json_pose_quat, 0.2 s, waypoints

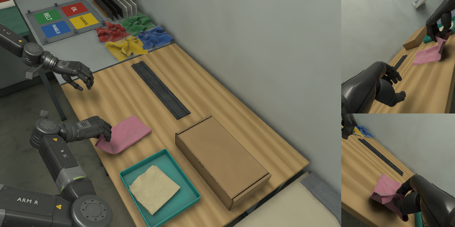R 396 -47 76, 31 2 -95, 95 8 31, 0, tips 14 42 123, 19 56 126, 5 55 124, -12 50 122, -27 52 109. L 429 205 97, 32 -26 -91, -70 58 -41, 28, tips 15 -25 124, 21 -68 126, 4 -69 125, -13 -69 122, -28 -71 109. Base. Camera 298 -649 841, 36 55 -76, 84 -54 0
{"right": {"position": [0.396, -0.047, 0.076], "rotation": [0.110, 0.668, 0.727, 0.114], "gripper": 0.000, "thumb": [0.014, 0.042, 0.123], "index": [0.019, 0.056, 0.126], "middle": [0.005, 0.055, 0.124], "ring": [-0.012, 0.050, 0.122], "little": [-0.027, 0.052, 0.109]}, "left": {"position": [0.429, 0.205, 0.097], "rotation": [0.090, -0.414, 0.885, -0.191], "gripper": 0.028, "thumb": [0.015, -0.025, 0.124], "index": [0.021, -0.068, 0.126], "middle": [0.004, -0.069, 0.125], "ring": [-0.013, -0.069, 0.122], "little": [-0.028, -0.071, 0.109]}, "base": [0.000, 0.000, 0.000]}

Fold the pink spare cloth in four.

{"right": {"position": [0.415, -0.044, 0.089], "rotation": [0.066, 0.671, 0.735, 0.071], "thumb": [0.019, 0.066, 0.110], "index": [0.020, 0.038, 0.118], "middle": [0.004, 0.049, 0.122], "ring": [-0.012, 0.049, 0.122], "little": [-0.027, 0.051, 0.109]}, "left": {"position": [0.429, 0.204, 0.097], "rotation": [0.093, -0.418, 0.884, -0.188], "gripper": 0.029, "thumb": [0.015, -0.024, 0.124], "little": [-0.028, -0.072, 0.109]}}
